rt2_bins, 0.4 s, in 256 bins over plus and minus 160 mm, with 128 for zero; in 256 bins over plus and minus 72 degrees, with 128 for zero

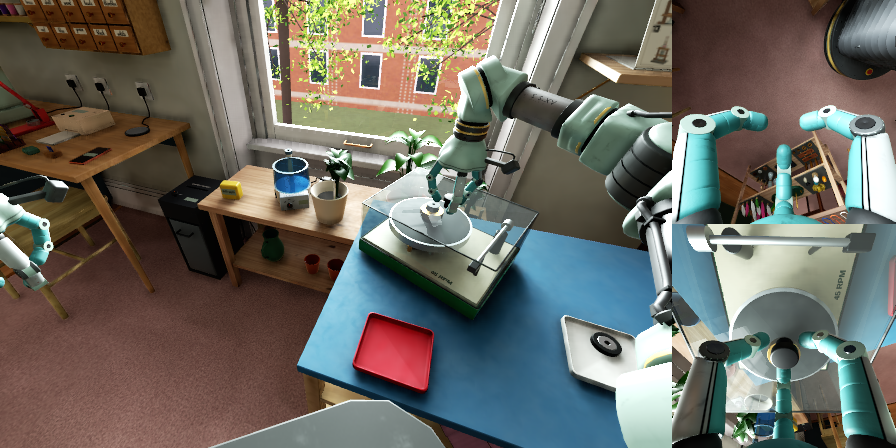R 557 -429 166, 0 0 -100, 0 100 0, 39, tips 0 -27 146, 24 14 146, -24 14 146. L 512 316 209, 0 0 -100, -70 -72 1, 40, tips 0 28 133, 24 -14 133, -24 -14 133. Base. Head -17 38. Camera 108 -25 533, 75 -23 -62, -29 -96 0

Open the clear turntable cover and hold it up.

0 127 128 128 128 128 128 207 128 133 128 124 126 128 132 126 128 128 128 128 128 128 128 183 128 128 128 128 128 128 128 128 128 128 128 128 128 128
